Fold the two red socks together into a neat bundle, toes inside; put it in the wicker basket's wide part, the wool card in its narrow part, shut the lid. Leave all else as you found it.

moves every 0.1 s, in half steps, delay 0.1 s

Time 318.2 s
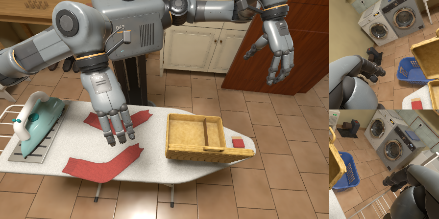C554 R477593310500600500542500409096t517487622i529606624m506607625r482607621e389591349 L580586354500600500458500591096t517513622i529394623m506393625r482393621e593586451

hold
B500500496
B499500487
B498500474
R496500499 L496500499 B497500460
R494500500 L494498498 B496500448
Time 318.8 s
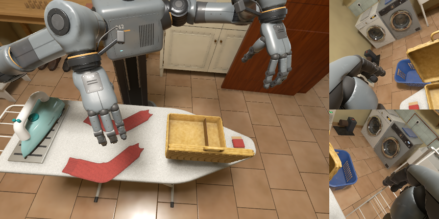C554 R468593310499600500537501407096t517487622i529606623m506607625r482607621e382591355 L573586347500600500464500593096t517513622i529394623m506393625r482393621e592587443

R494500500 L492498498 B495500439
R496500501 B495500432
B495500428
R499498502 L500500500 B494500424
B494500422
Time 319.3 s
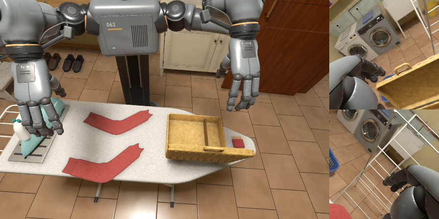C554 R434593315500600500515501401096t517487622i529606623m506607625r482607621e363591374 L544586328500600500486500599096t517513622i529394623m506393625r482393621e586587419

R498500501 B494500422
B494500425
B494500431
B496500440
R504498501 L504500501 B496500450
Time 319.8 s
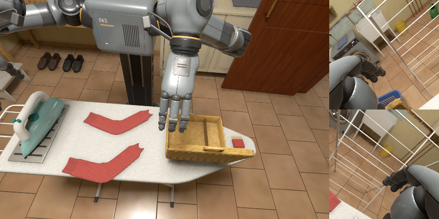C554 R392593333500600500485500401096t517487622i529606623m506607625r482607621e341591414 L501586313500600500516500599096t517513622i529394623m506393625r482393621e566587385

B497500461
R505500497 L504500499 B498500474
B499500486
R505500497 L506500500 B498500500
B493500515
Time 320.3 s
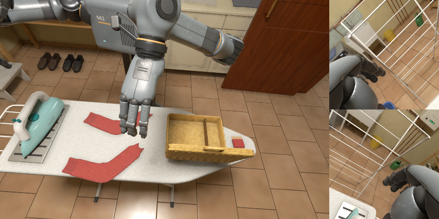C554 R381593340500600500476500403096t517487622i529606623m506607625r482607621e337591426 L488586311500600500524500597096t517513622i529394623m506393625r482393621e559586377

B485500532
L506498506 B478499547
R508494509 B473499558
L506496508 B469498565
B466498569
